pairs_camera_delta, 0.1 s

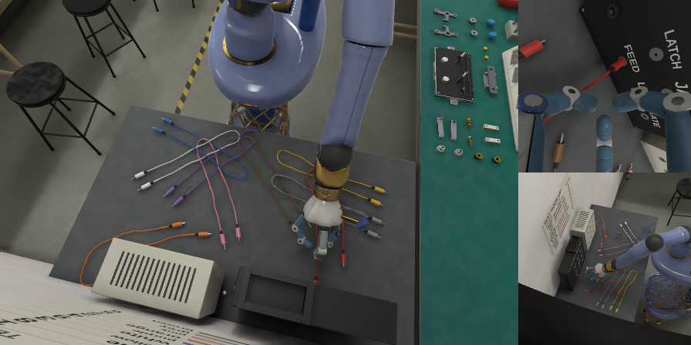R 136 191 710, -10 93 36, -89 9 -45, 19, tips 0 -17 132, 15 9 133, -16 9 133. Base. Camera 809, 2 -39 -92

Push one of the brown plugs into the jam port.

position x=-14 y=-27 z=+15 rotation rx=+5.0 ry=-4.8 rz=-12.0 grip=-11 thumb thumb_x=+0 thumb_y=+5 thumb_z=-3 index index_x=-8 index_y=-5 index_z=-5 middle middle_x=+8 middle_y=-4 middle_z=-5 | base forward=+0 left=+0 turn_left=+0.0
